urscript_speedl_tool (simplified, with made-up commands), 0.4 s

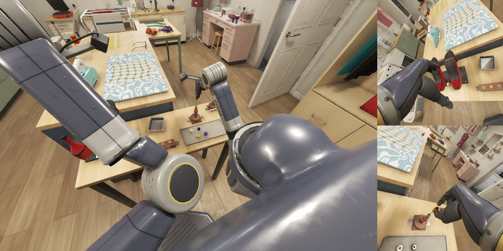R 44 408 554, -12 98 15, -1 -15 99, 6, tips 15 32 124, 16 61 126, 7 45 62, -10 43 56, -22 42 51. L -284 253 286, 0 100 0, 63 0 -77, 96, tips 15 12 123, 21 -106 124, 4 -106 125, -13 -107 122, -28 -104 102. Camera 597, 0 76 65, 100 0 0

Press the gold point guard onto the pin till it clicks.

right: speedl(in_tool([0.007, 0.006, -0.044, -0.62, -0.23, -0.06]), a=5)
right: rq_move(217)
right: set_thumb([0.000, -0.009, 0.000])
right: set_index([0.001, 0.011, -0.003])
right: set_middle([0.000, -0.003, 0.015])
right: set_ring([0.001, -0.008, 0.013])
right: set_little([-0.001, -0.006, 0.011])
left: speedl(in_tool([0.000, 0.000, 0.000, 0.00, 0.00, 0.00]), a=5)
left: rq_move(0)
left: set_thumb([0.000, 0.000, 0.000])
left: set_index([0.000, 0.000, 0.000])
left: set_middle([0.000, 0.000, 0.000])
left: set_ring([0.000, 0.000, 0.000])
left: set_little([0.000, 0.000, 0.000])
